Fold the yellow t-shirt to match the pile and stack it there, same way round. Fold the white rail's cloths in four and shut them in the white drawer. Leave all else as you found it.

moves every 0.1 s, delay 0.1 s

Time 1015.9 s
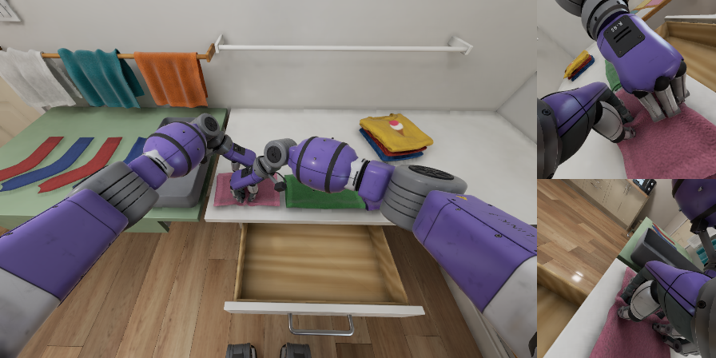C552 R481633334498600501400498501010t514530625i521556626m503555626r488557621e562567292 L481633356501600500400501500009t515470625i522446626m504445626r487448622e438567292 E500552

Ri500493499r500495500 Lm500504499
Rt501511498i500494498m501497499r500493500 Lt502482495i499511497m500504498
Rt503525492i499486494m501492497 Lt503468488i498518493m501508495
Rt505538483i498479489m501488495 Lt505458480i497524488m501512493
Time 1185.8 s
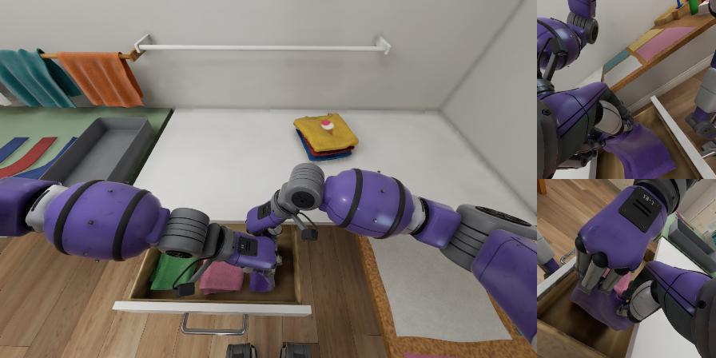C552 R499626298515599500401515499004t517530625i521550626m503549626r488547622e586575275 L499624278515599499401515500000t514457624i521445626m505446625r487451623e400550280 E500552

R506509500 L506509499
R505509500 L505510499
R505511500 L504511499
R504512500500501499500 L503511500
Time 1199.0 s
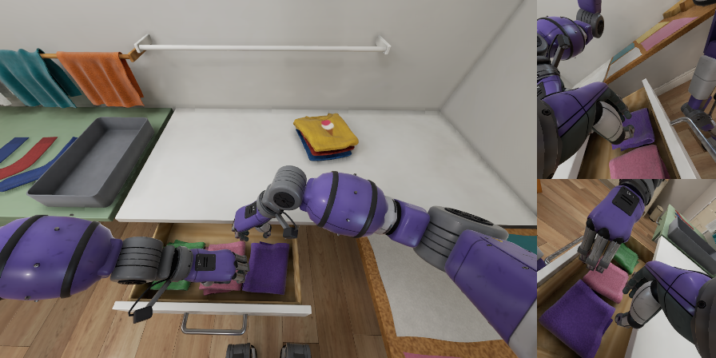C552 R493628302512599500401512499040t515519624i521574625m504574625r488575622e579578278 L476632274520598503404520483023t515471624i521433625m504433625r488431622e384547260 E500552

R516486502500502504500 L490493493500489500500
R517489500500504504500 L489494493500488499500m500499500
R518491500500504503500 L487495492500487499500
R519491499500504503500 L485496491501486500500
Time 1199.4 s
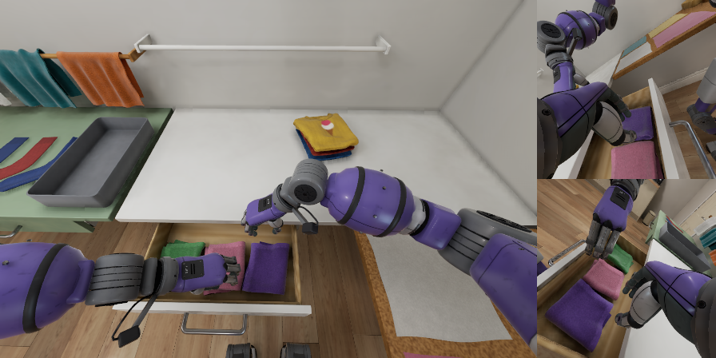C552 R499624302507600500400507504040t515519624i521574625m504574625r488575622e588575274 L472629271520598506408520468027t514474625i521432626m504432625r488431622e379548245 E500552

R521491499500505504500 L484497489501485500500
R522492499500505504500 L484497488500485500500
R522494498500505504500e524490486 L485498487500485500500
R522494499501505504500e523488485 L485498487501484499500
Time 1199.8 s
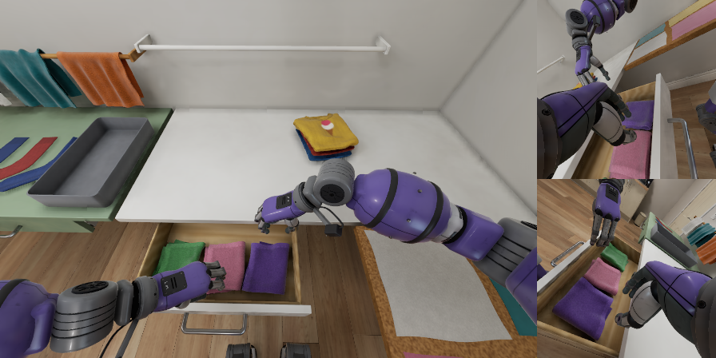C552 R508620302501600500401501511040t515519624i521574625m504574625r488575622e598572268 L465628267517598510417520448027t514474625i521432626m504432625r488432622e376545232 E500552

R521495498501506504500 L485498486501484499500
R520496497500506503500 L486499485501484499500
R519498496500506503500 L486503484502484498500
R517498496501506502500 L486505483504484497500
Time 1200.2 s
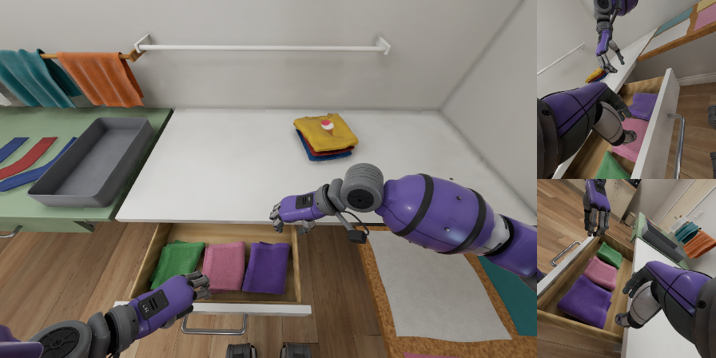C552 R516618301496600501402496520040t515519624i521574625m504574625r488575622e606568260 L458628261516597516431523431027t514474625i521432626m504432625r488432622e375541227 E500552

R517498494501506502500 L486507481504485497500
R515499493500506502500 L487509480504485498500
R514499493500506502500 L487512481504485498500
R514499493501506502500 L489514482504486498500
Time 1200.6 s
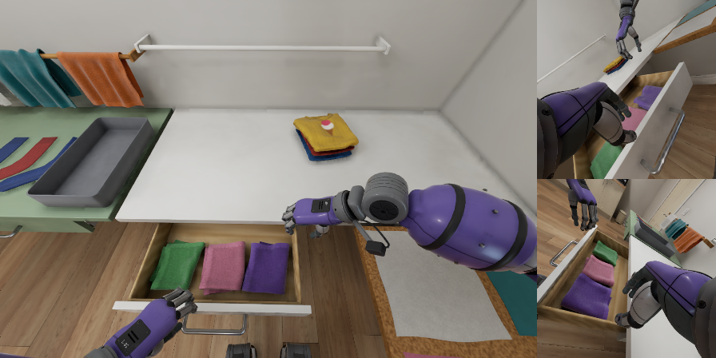C552 R523618298493600502404493528040t515519624i521574625m504574625r488575622e612564253 L452632253515596526450529419027t514474625i521432626m504432625r488432622e375544224 E500552

R514499492501506502500 L491515485503486498500
R513500493500506502500 L494515487503486498500
R512500493500506501500 L497514490504487498500
R511500493500505501500 L500514493505488499500
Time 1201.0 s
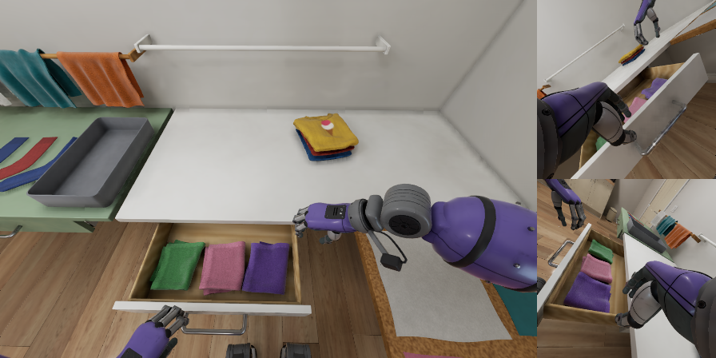C552 R528617295491599504408490537040t515519624i521574625m504574625r488575622e617559246 L449638248512593534468536412027t514474625i521432626m504432625r488432622e378554219 E500552

R510500493501505501500 L502515495505489499500
R510500493501505501500 L504517495505489499500
R508500493500504501500e506494487 L506517495505490500500e517530490
R508500493500504501500e504499484 L508517496504491500500
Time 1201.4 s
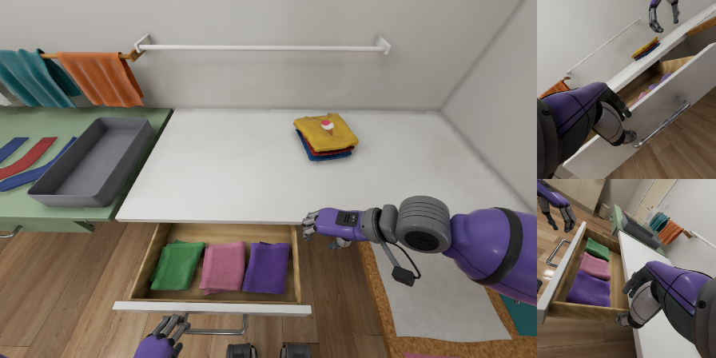C552 R533617292489599505411488544040t515519624i521574625m504574625r488575622e620555240 L451646246507590543484544412027t514474625i521432626m504432625r488432622e384566213 E500552

R507500493500504501500e502502482 L508516497504491500500
R507500494501503501500e502502482 L508516497504492499500
R505500495501503500500e501503485 L508515497503493499500
R505501495500503500500e501503487 L508513498503494500500
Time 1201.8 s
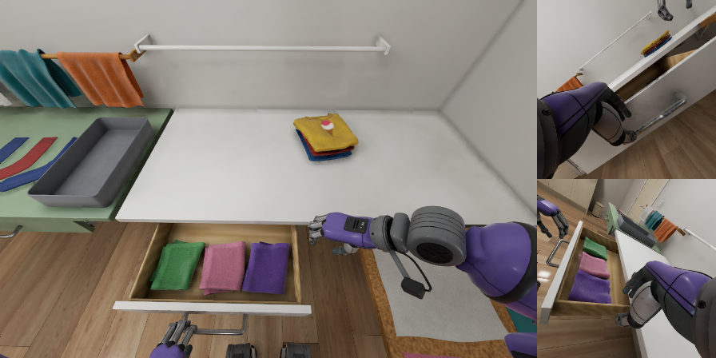C552 R535617289488599507414486548040t515519624i521574625m504574625r488575622e621556233 L454652245503587549495549413027t514474625i521432626m504432625r488432622e392576209 E500552

R503500497e500502492 L505507499502496500500
hold
hold
hold
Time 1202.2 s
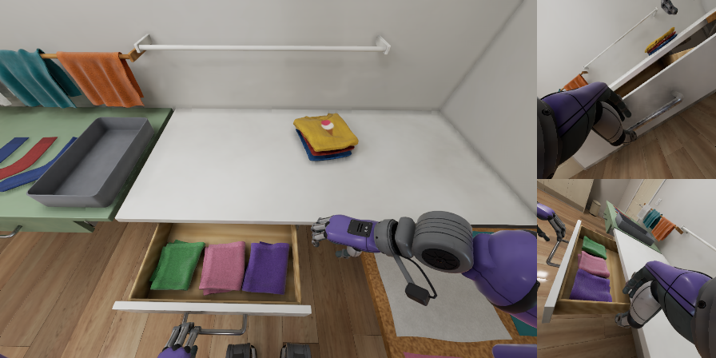C552 R536617289488599507414486549040t515519624i521574625m504574625r488575622e621557231 L455653244501587550497550413027t514474625i521432626m504432625r488432622e395578208 E500552

L500504502
L500508503500499501500
L501510505
L502511506500498500500
L503512507
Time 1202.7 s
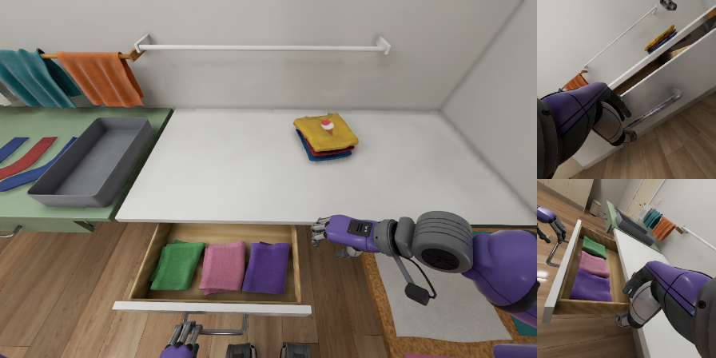C552 R536617289488599507414486549040t515519624i521574625m504574625r488575622e621557231 L455656246500587550497550413027t514474625i521432626m504432625r488432622e397581208 E500552

L503512507
L503511507500499500500
L502508505
L501504502499499500500
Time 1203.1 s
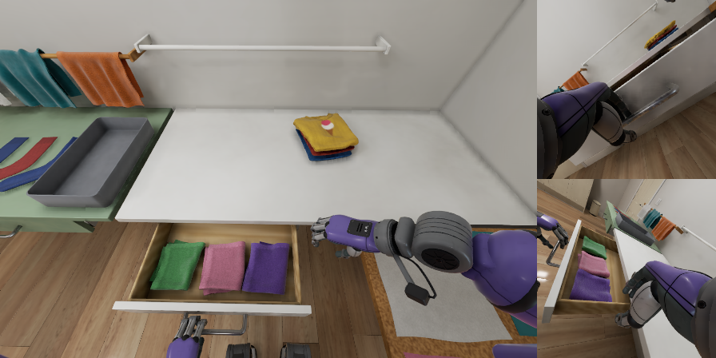C552 R536617289488599507414486549040t515519624i521574625m504574625r488575622e621557231 L457661249499587550499550413027t514474625i521432626m504432625r488432622e400584209 E500552

hold
hold
L500500500t501496500i500504500m500502501r500503500
Lt501493500i500506500m500504501r500505500
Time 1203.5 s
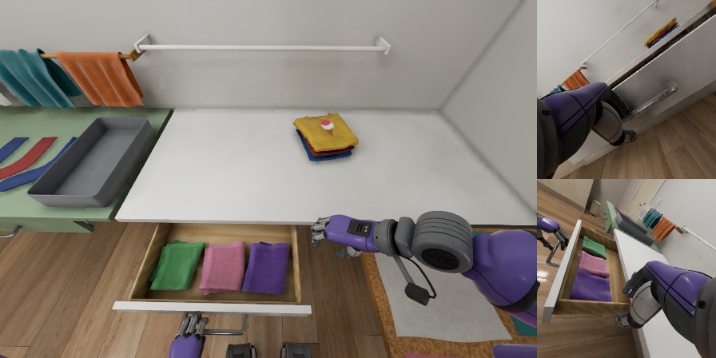C552 R536617289488599507414486549040t515519624i521574625m504574625r488575622e621557231 L457662249499587549500549413026t515473625i521433626m504432625r488432622e400584209 E500552

Li500506500m500505500
Lt500494500i500506500m500506500r500505500
Lt500495500i500506500m500506500r500505500
Lt500495500i500507500m500506500r500505500
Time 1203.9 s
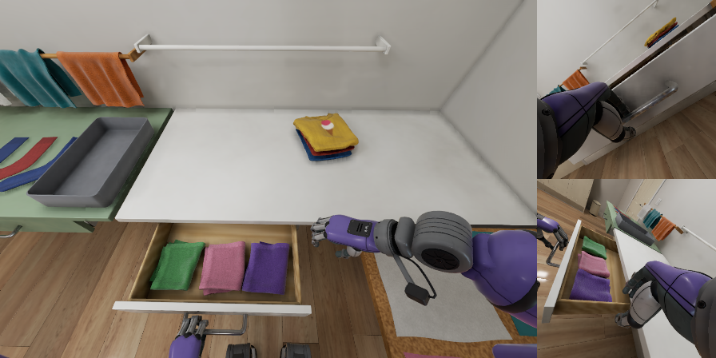C552 R536617289488599507414486549040t515519624i521574625m504574625r488575622e621557231 L457662249499587549500549413013t515466625i521440626m504438626r488438622e400584209 E500552

Lt500495500i500507500m500506500r500505500
Lt500495499i500507499m500506499r500505500
Lt500494500i500502499m500506500r500505500
Lt500496499i499506498m500502499r500508500
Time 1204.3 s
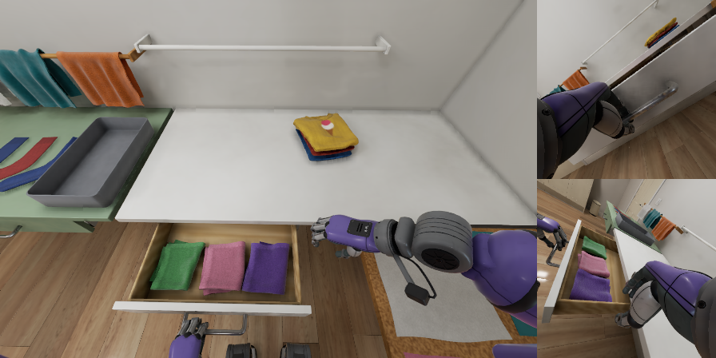C552 R536617289488599507414486549040t515519624i521574625m504574625r488575622e621557231 L457662249499587549500549413000t516460624i521445626m504446625r488444622e400584209 E500552

Lt501486494i499512496m500503498r500508499
Lt503473486i498520492m501506496r500506497
Lt505465479i498524488m501509495r501507496
Lr501506497
